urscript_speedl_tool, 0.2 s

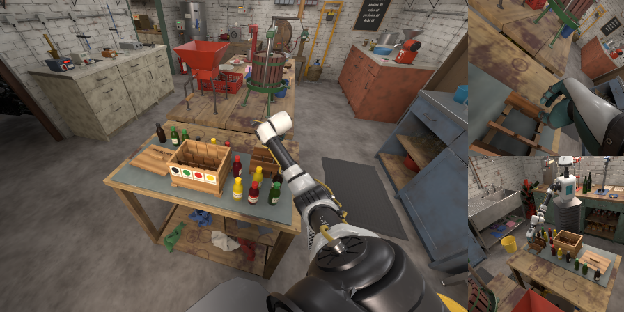R 190 530 661, 0 100 0, 26 0 97, 14, tips 14 33 124, 23 62 125, 6 62 125, -10 40 66, -21 39 59. Base. Head -35 40. Camera 664, 1 67 74, 100 -2 0

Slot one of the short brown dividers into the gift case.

speedl(in_tool([0.004, -0.004, 0.075, 0.00, 0.00, 0.00]), a=5)
rq_move(232)
set_thumb([0.005, 0.021, 0.000])
set_index([0.000, -0.025, 0.000])
set_middle([0.000, -0.020, 0.000])
set_ring([0.000, 0.000, 0.000])
set_little([0.000, 0.000, 0.000])
set_base([0.000, 0.000, 0.00])
set_head([0.00, 0.00])
